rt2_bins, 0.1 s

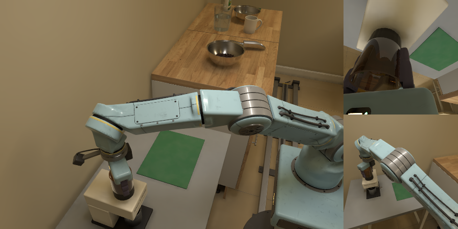R 638 347 208, -1 0 -100, 71 -71 0, 59. Base. Camera 340 717 813, 27 -71 -65, -94 -35 0

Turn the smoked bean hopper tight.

0 124 126 128 128 128 88 80 128 128 128
